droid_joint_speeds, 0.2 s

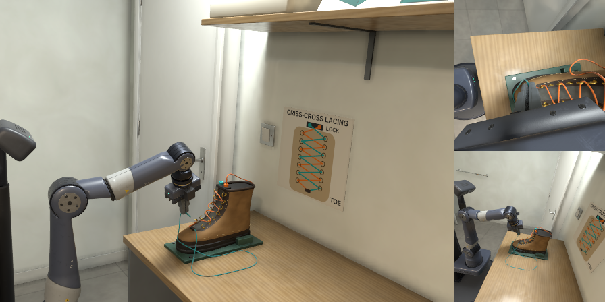R joints 9 9 58 22 98 -102, 467 21 141, 27 33 -90, 94 10 32, 4. Torso joints 172. Base. Camera -205 -1167 642, 56 80 -21, 83 -56 6

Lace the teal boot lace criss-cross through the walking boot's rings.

[-0.38, 0.07, 0.06, -0.11, -0.25, 0.28, 1.00, 0.000, 0.000, 0.000, 0.00]
